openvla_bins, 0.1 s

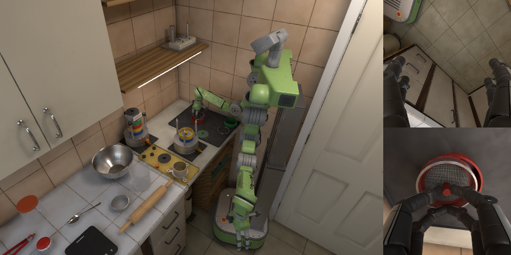R 46 -111 1952, -5 63 78, -57 62 -54, 8, tips 18 -12 146, 18 11 146, -18 5 144, -18 -5 144. L 205 473 1060, 0 77 63, 21 62 -76, 126, tips 18 74 147, 18 -74 147, -18 -74 147, -18 74 147. Base. Camera 1221, 0 -77 -63

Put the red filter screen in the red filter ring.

126 130 128 128 128 128 0 128 128 128 128 128 128 128 128 128 128 128 128 128 128 128 128 128 128 255 128 128 128 128 128 128 128 128 128 128 128 128 128 128 128
